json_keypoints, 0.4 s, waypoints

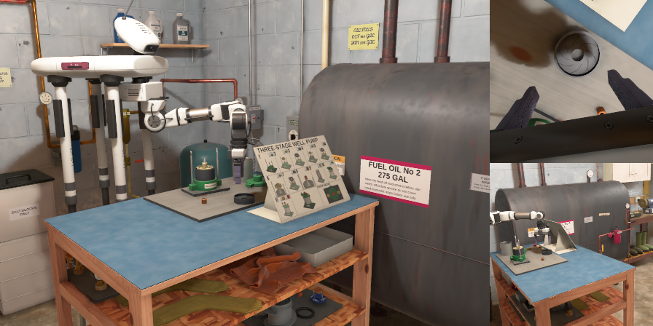R 713 -294 106, -1 0 -100, 13 -99 0, 100. Base. Camera 1122 -1962 542, -22 95 -21, 97 22 -1
{"arm": {"points": [713.6, -293.9, 226.3, 705.1, -234.2, 106.4, 720.3, -353.3, 106.1]}, "base": [0.0, 0.0, 0.000]}

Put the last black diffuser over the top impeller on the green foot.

{"arm": {"points": [734.0, -308.0, 185.5, 727.7, -248.1, 65.6, 741.5, -367.4, 65.4]}}
